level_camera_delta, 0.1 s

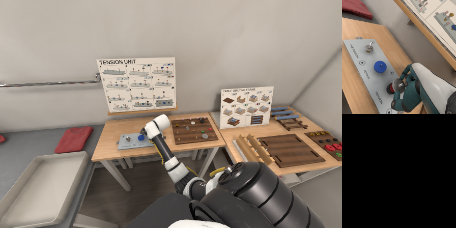R -114 624 482, 0 100 0, -56 0 83, 21, tips 16 22 106, 17 71 108, 6 44 65, -10 42 57, -22 41 52. Base. Head -37 41. Camera 1483, 1 67 74, 100 -1 0

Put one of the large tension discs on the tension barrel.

R500520500500500500485t500503499i500495498m500499500r500500500l500500500 B500500500
